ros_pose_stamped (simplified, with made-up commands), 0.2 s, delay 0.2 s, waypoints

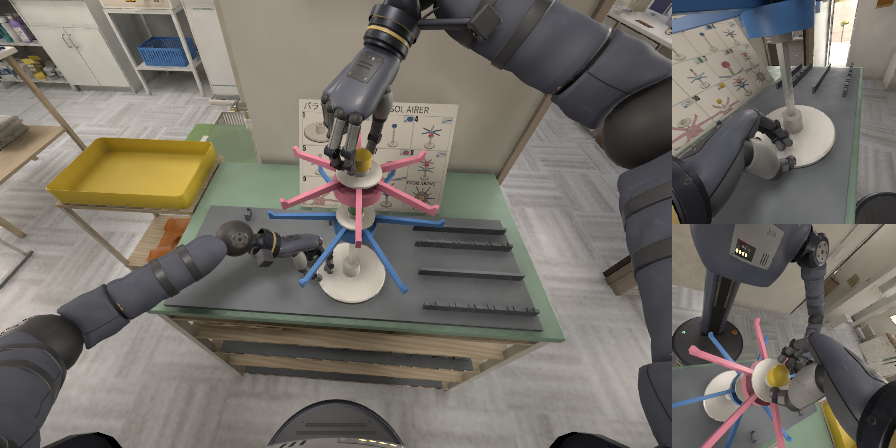R 471 -34 368, 0 1 -100, -74 67 0, 40, tips 15 19 124, 23 75 126, 6 74 125, -9 40 66, -21 39 60. L 457 31 40, -28 -44 -85, -65 74 -18, 13, tips 16 -31 124, 23 -59 125, 6 -59 125, -10 -41 61, -22 -40 55. Base. Head 0 51. Camera 126 1 629, 63 0 -78, 0 -100 0
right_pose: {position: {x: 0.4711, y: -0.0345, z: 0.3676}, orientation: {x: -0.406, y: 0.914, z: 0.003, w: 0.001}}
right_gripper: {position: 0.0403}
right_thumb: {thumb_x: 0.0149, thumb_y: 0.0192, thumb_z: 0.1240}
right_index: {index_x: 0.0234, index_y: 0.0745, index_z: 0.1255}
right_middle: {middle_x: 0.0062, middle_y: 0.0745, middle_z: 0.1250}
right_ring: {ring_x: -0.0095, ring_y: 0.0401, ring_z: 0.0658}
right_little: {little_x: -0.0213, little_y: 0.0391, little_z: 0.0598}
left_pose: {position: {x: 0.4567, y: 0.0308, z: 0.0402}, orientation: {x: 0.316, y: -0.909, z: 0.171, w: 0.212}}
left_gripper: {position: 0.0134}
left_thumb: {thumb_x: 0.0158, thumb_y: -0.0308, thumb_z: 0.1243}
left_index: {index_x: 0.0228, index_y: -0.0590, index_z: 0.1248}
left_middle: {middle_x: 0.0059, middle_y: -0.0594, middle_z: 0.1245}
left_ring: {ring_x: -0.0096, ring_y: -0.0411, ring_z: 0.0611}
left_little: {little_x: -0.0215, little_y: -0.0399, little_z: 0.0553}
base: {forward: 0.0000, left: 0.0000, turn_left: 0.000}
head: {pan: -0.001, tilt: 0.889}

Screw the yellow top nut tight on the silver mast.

right_pose: {position: {x: 0.4714, y: -0.0362, z: 0.3681}, orientation: {x: -0.434, y: 0.901, z: 0.000, w: -0.001}}
right_gripper: {position: 0.0409}
right_thumb: {thumb_x: 0.0149, thumb_y: 0.0186, thumb_z: 0.1241}
right_index: {index_x: 0.0233, index_y: 0.0743, index_z: 0.1260}
right_middle: {middle_x: 0.0067, middle_y: 0.0748, middle_z: 0.1248}
right_ring: {ring_x: -0.0094, ring_y: 0.0399, ring_z: 0.0653}
right_little: {little_x: -0.0206, little_y: 0.0388, little_z: 0.0594}
left_pose: {position: {x: 0.4562, y: 0.0313, z: 0.0362}, orientation: {x: 0.318, y: -0.908, z: 0.170, w: 0.213}}
left_gripper: {position: 0.0003}
left_thumb: {thumb_x: 0.0158, thumb_y: -0.0362, thumb_z: 0.1228}
left_index: {index_x: 0.0230, index_y: -0.0588, index_z: 0.1242}
left_middle: {middle_x: 0.0057, middle_y: -0.0578, middle_z: 0.1243}
left_ring: {ring_x: -0.0097, ring_y: -0.0413, ring_z: 0.0611}
left_little: {little_x: -0.0212, little_y: -0.0393, little_z: 0.0555}
base: {forward: 0.0000, left: 0.0001, turn_left: 0.000}
